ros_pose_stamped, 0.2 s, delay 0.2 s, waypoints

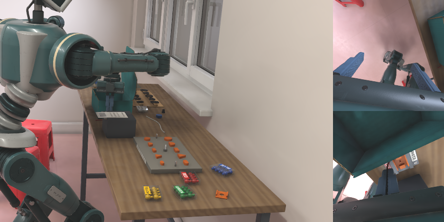R 360 -8 52, -14 -15 -98, 72 -69 0, 2. L 299 312 164, -1 0 -100, 32 -95 -1, 110. Base. Camera -837 -1456 584, 70 66 -27, 70 -71 9
right_pose: {position: {x: 0.3604, y: -0.0075, z: 0.0520}, orientation: {x: 0.915, y: 0.390, z: -0.092, w: 0.042}}
right_gripper: {position: 0.0018}
left_pose: {position: {x: 0.2987, y: 0.3118, z: 0.1644}, orientation: {x: -0.987, y: -0.161, z: 0.003, w: 0.002}}
left_gripper: {position: 0.1100}
base: {forward: 0.0000, left: 0.0000, turn_left: 0.000}

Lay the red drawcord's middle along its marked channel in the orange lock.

right_pose: {position: {x: 0.3381, y: -0.0422, z: 0.0387}, orientation: {x: 0.895, y: 0.428, z: -0.109, w: 0.056}}
right_gripper: {position: 0.0003}
left_pose: {position: {x: 0.2991, y: 0.3112, z: 0.1643}, orientation: {x: -0.987, y: -0.161, z: 0.003, w: 0.003}}
base: {forward: 0.0001, left: -0.0002, turn_left: 0.000}
